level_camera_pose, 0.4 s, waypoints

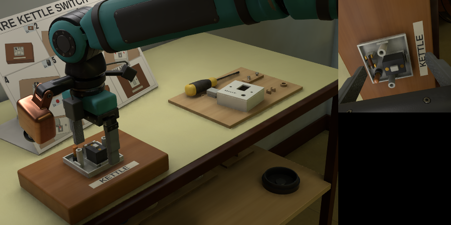R -164 498 839, 0 100 0, 70 0 -72, 100. Camera 577, -2 46 89, 100 5 0
R459624460500600500570500428100

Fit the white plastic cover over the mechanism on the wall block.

R459622460
